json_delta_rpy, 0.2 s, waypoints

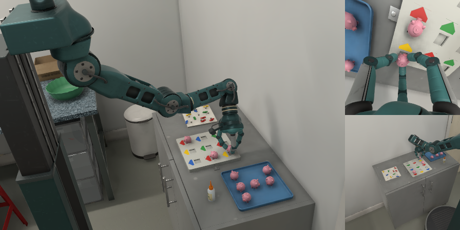R 562 113 48, 0 0 -100, 9 100 0, 26, tips 0 -22 152, 18 11 152, -18 11 152. Base. Camera 251 -992 943, 7 84 -53, 98 -15 -11

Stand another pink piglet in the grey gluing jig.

{"arm": {"position": {"x": 0.0, "y": 0.1, "z": -6.5}, "rotation": {"roll": 0.0, "pitch": 0.0, "yaw": -0.1}, "grip": 0.08, "thumb": {"thumb_x": 0.0, "thumb_y": 7.7, "thumb_z": -3.1}, "index": {"index_x": -10.8, "index_y": -6.1, "index_z": -5.1}, "middle": {"middle_x": 10.8, "middle_y": -6.1, "middle_z": -5.1}}}
